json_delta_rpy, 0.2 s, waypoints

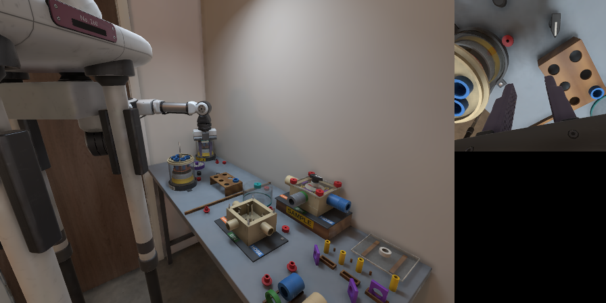R 599 -240 170, -1 1 -100, 33 -95 -1, 38. Base. Camera -359 -486 491, 94 13 -31, 13 -99 -2

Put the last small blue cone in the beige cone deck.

{"arm": {"position": {"x": -33.5, "y": -93.2, "z": -44.2}, "rotation": {"roll": -0.4, "pitch": 0.0, "yaw": 12.9}}, "base": {"forward": 0.3, "left": 0.2, "turn_left": 0.0}}
